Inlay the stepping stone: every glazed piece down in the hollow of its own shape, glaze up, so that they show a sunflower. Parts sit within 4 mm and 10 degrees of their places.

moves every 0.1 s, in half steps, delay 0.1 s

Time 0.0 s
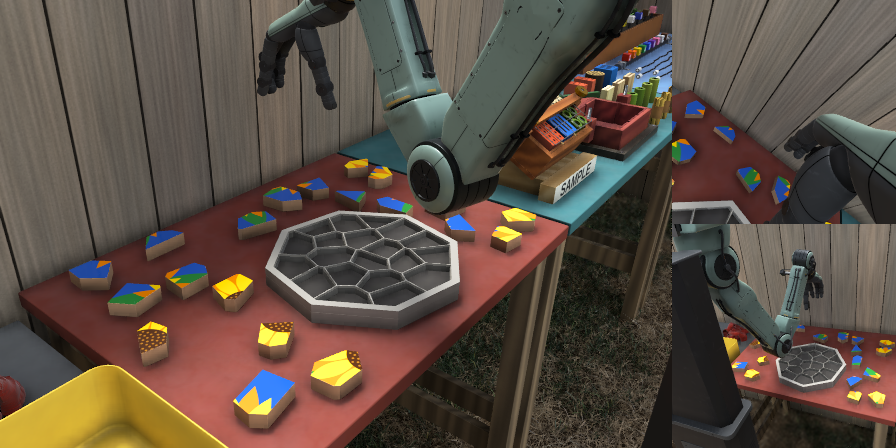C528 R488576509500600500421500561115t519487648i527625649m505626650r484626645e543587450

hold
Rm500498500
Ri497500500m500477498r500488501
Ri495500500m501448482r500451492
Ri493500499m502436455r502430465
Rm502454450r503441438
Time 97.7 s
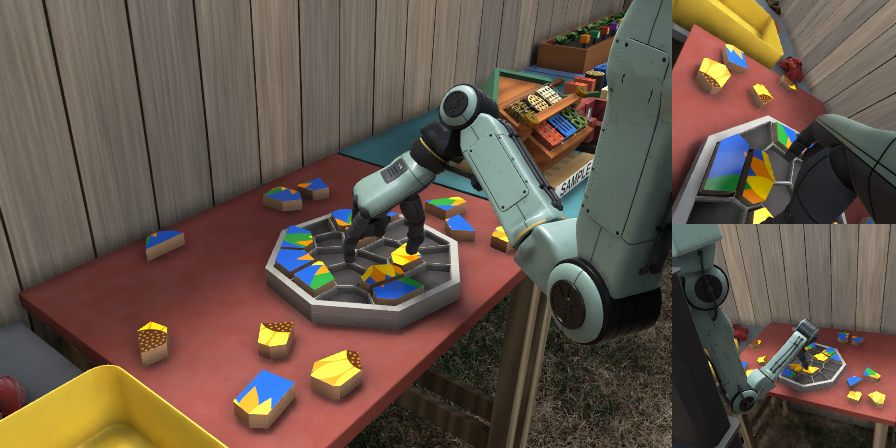C528 R521633480497599516402501481058t519503649i520609650m508553589r487548579e580606407

R460494615497546501500
R461496613496546502500
R462496616496546502500
R462498616496546502500
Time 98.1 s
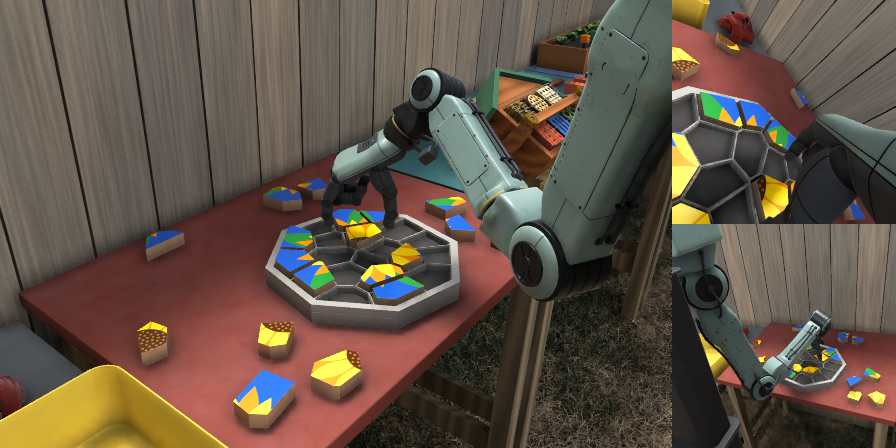C528 R513631505502599510401501516058t519503649i520609650m508553589r487548580e573603425

R462500616498546503500
R462502616498546503500
R462502616498546503500
R463504614500544504500
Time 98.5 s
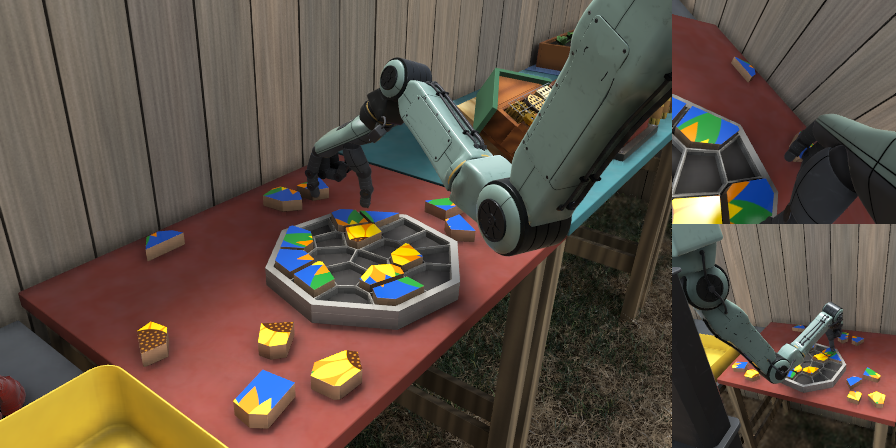C528 R505632531504600504413501549058t519503649i520609650m508553589r487548580e564596442

R466508606500542504500
R468510598501540503500
R471512586501534503500
R475516572501528503500
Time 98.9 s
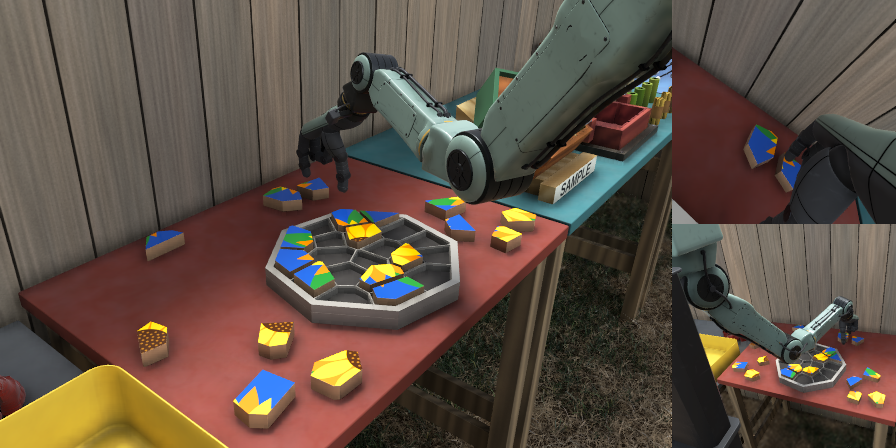C528 R497633554503600500433502574058t519503649i520609650m508553589r487548580e556585458

R479520563502526504500
R485520545502520504500
R493520526502510501500
R498514511503504499500
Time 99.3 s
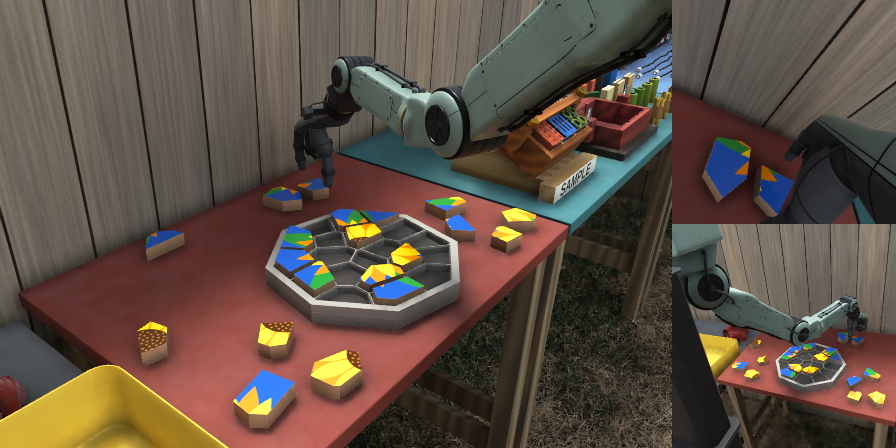C528 R492637568500600499448501585058t519503649i520609650m508553589r487548580e549573468

hold
hold
hold
R500504500t500501500i500499500
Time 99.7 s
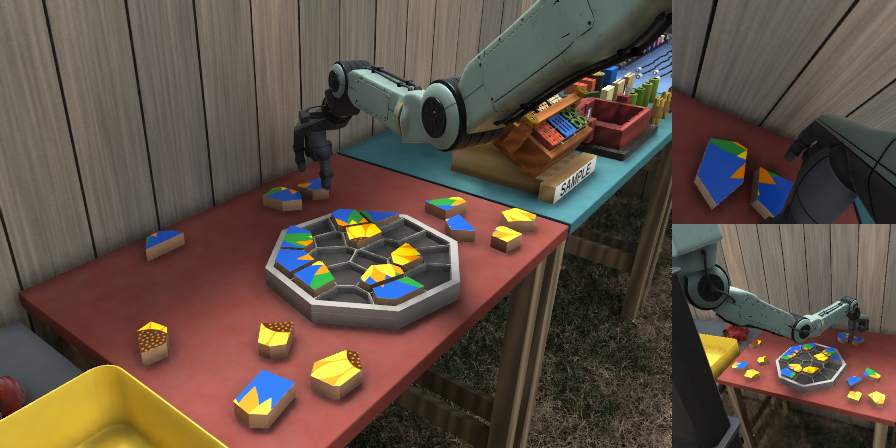C528 R492639569500600500449500586058t519503649i520609650m508553589r487548580e549572469

R502508501500502500500t500505500i500496500
R503510499i500495500
R501512498t500505500i500495500
R500512500t500505500i500495500
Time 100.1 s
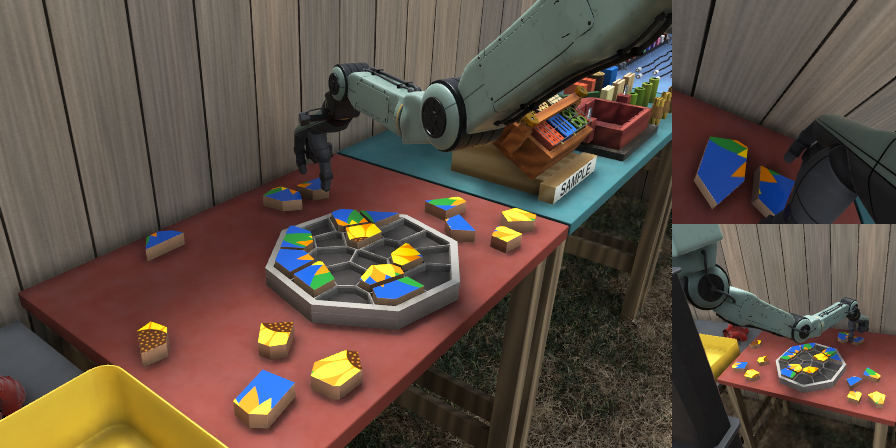C528 R492640570500600500450500587053t519507649i520606650m508553589r487548580e549572469

R500512500i500495500
R500512500t500504500i500495500
R500512500t500504500i500495500
R500510500t500504500i500495500
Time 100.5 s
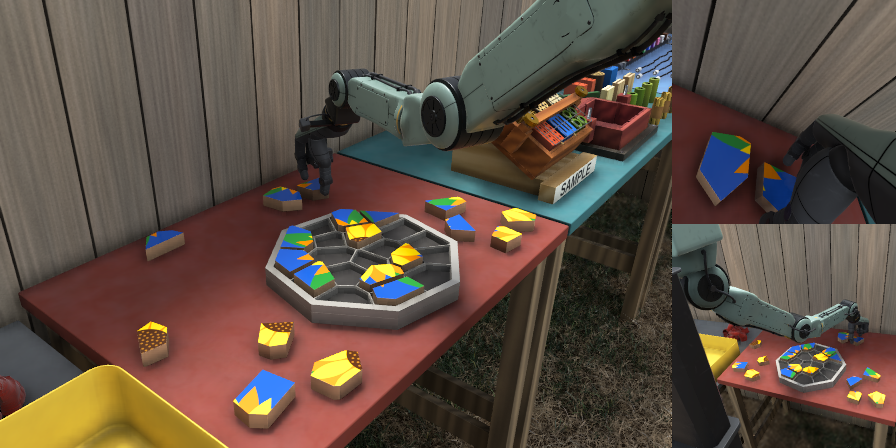C528 R492643569500600500450500587045t519512649i520599650m508553589r487548580e548572469

R500508500t500504500i500495500
R500504500t500504500i500495500
Rt500504500i500495500
Rt500504500i500495500
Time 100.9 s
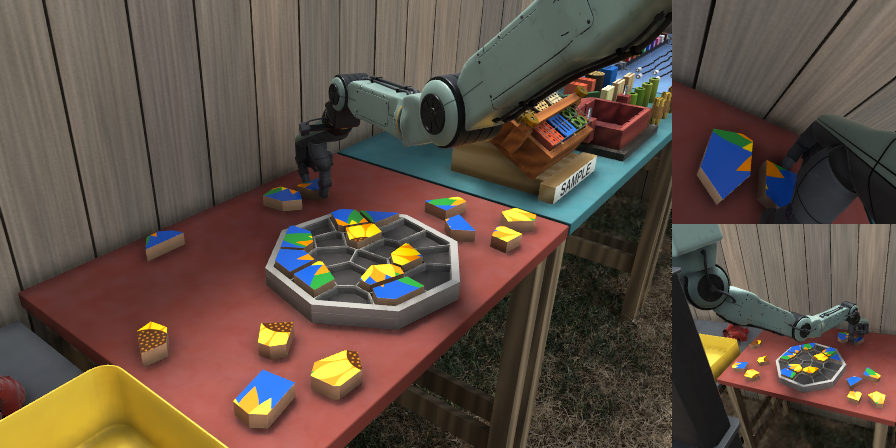C528 R492645570500600500450500587037t519517649i520593650m508553589r487548580e548571470

Rt500504500i500495500
Rt500504500i500495500
Rt500504500i499500500
Rt501502500i500497500
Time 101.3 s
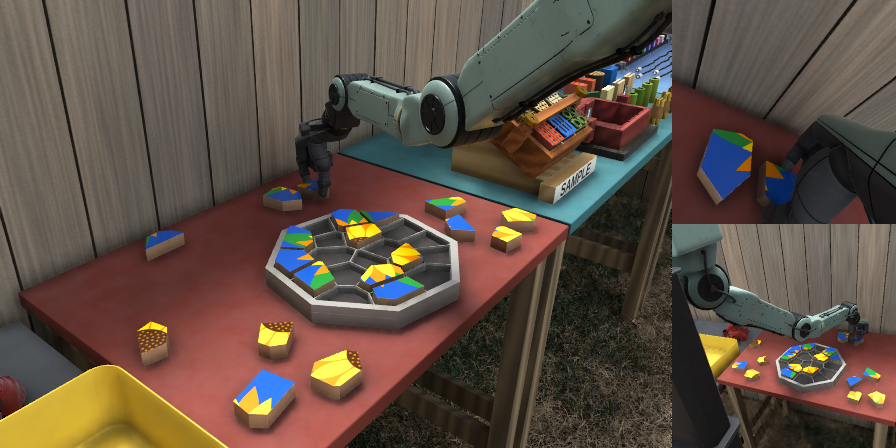C528 R492645570500600500450500587030t519521649i520588650m508553589r487548580e548571470

Rt501508499i501490498m500500498r500500498
Rt501515497i502483496m500499496r500500496
Rt501517497i503482496
Rt501518497i503482496m500500496r500500496
